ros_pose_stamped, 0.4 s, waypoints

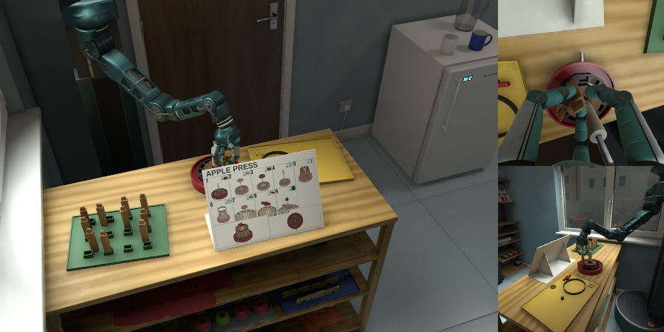R 545 341 138, 8 -21 -97, -67 -73 10, 19, tips 0 -19 153, 14 8 152, -16 9 153. Base. Camera 1909 -59 1344, -71 26 -65, 35 94 -1
pose: {position: {x: 0.5451, y: 0.3413, z: 0.1377}, orientation: {x: 0.927, y: -0.357, z: 0.076, w: 0.085}}
gripper: {position: 0.0191}
thumb: {thumb_x: 0.0000, thumb_y: -0.0186, thumb_z: 0.1528}
index: {index_x: 0.0139, index_y: 0.0080, index_z: 0.1516}
middle: {middle_x: -0.0163, middle_y: 0.0094, middle_z: 0.1529}
base: {forward: 0.0000, left: 0.0000, turn_left: 0.000}

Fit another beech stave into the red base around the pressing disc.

pose: {position: {x: 0.5448, y: 0.3414, z: 0.1581}, orientation: {x: 0.915, y: -0.364, z: 0.087, w: 0.151}}
gripper: {position: 0.0204}
thumb: {thumb_x: 0.0000, thumb_y: -0.0187, thumb_z: 0.1528}
index: {index_x: 0.0159, index_y: 0.0084, index_z: 0.1521}
middle: {middle_x: -0.0164, middle_y: 0.0095, middle_z: 0.1524}
